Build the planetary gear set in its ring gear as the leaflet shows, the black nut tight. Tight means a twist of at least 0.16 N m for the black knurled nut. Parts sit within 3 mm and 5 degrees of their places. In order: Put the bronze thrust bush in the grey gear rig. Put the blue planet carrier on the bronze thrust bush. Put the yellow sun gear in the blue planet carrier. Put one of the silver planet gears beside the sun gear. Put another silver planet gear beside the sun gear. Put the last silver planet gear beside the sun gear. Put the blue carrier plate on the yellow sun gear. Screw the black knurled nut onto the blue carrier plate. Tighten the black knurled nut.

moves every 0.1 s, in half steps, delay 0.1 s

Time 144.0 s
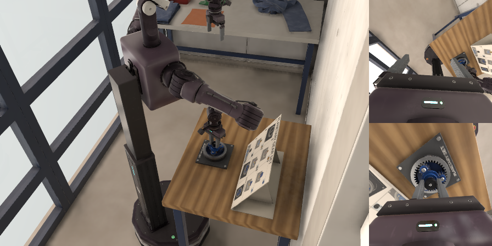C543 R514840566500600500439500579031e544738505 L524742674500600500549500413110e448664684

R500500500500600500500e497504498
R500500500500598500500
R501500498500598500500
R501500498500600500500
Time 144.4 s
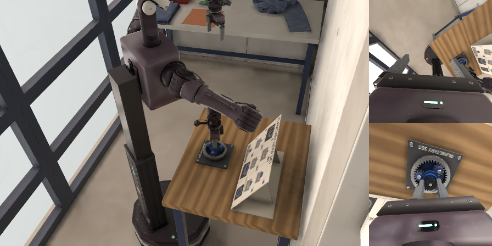C543 R514840566500600500510500599031e543740504 L524742674500600500549500413110e448664684

R501500498500600500500
R501500498500588500500
R501500498500568500500e500502500
R499500497500554500500
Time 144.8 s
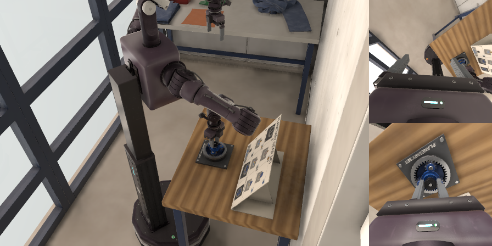C543 R514840566500600500571500570031e541742502 L523742674500600500549500413110e448664684

R499500497500550500500
R499500497500550500500
R499500497500550500500
R499500497500550500500
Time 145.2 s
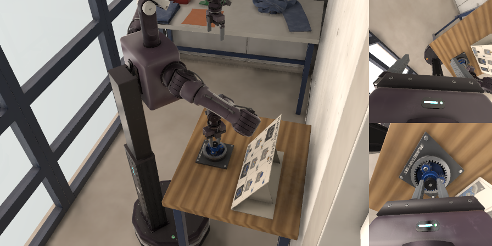C543 R514840566500600500593500537031e541743502 L524742674500600500549500413110e448664684

R499500497500550500500
R499500497500542500500
R498500496500528500500
R498500496500520500500
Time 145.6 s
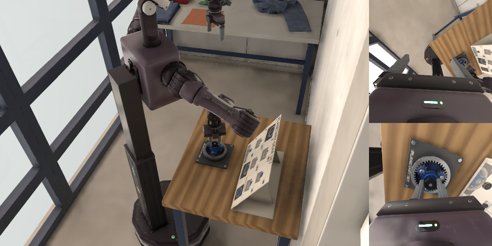C543 R514840566500600500600500504031e540744501 L524742674500600500549500413110e448664684

R498500496500518500500
R498500496500516500500
R498500499500500500500
hold
